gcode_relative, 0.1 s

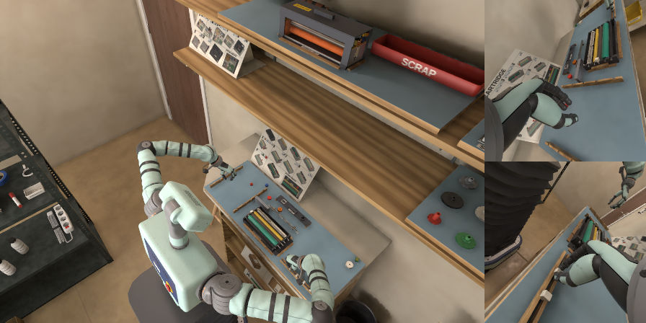R 415 -230 42, 0 0 -100, 0 100 0, 0, tips 13 29 105, 13 48 106, 5 36 62. L 466 301 151, 0 -1 -100, -71 71 -1, 18, tips 13 -24 105, 18 -55 105, 3 -54 105. Base. Camera -93 -564 1418, 40 53 -74, 78 -63 -3

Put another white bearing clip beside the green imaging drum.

T1 G91 G1 X0.0 Y-0.7 Z4.0 A0.0 B0.0 C0.0 S0.0
T2 G91 G1 X0.0 Y0.0 Z0.0 A0.0 B0.0 C0.0 S17.9
